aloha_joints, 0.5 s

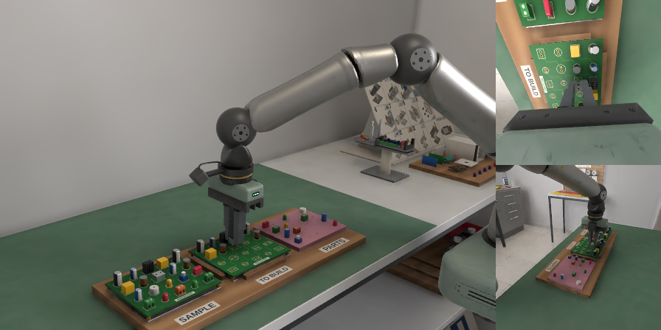R joints -48 47 11 70 -9 64 -30, 415 518 911, 0 0 -100, 100 0 0, 14. Torso joints 478. Camera -306 1200 1397, 67 -67 -32, -70 -72 3
[-0.836, 0.819, 0.193, 1.225, -0.157, 1.114, -0.532, 0.13, 0.478]

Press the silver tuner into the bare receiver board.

[-0.834, 0.820, 0.193, 1.236, -0.158, 1.101, -0.533, 0.00, 0.478]
